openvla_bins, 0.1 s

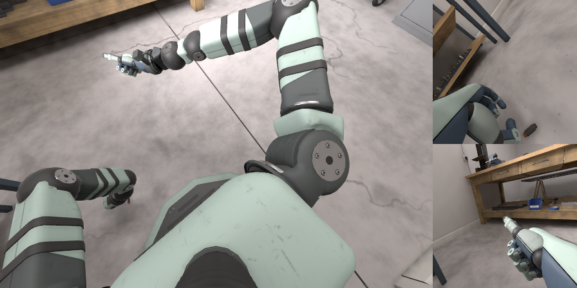R -302 -201 523, -71 65 27, -59 -76 26, 0, tips 55 80 67, 19 34 50, 5 31 48, -10 29 45. L -434 254 761, -1 40 92, 95 -28 13, 11, tips 14 -23 90, 14 -56 91, 5 -37 62, -8 -34 56. Base. Head -40 66. Camera 853, 0 -41 -91

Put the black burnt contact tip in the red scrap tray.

128 128 128 128 128 128 0 128 128 128 128 128 128 128 128 128 128 128 128 130 130 133 128 129 131 35 128 128 128 128 128 128 128 128 128 128 128 128 128 128 128 128 128
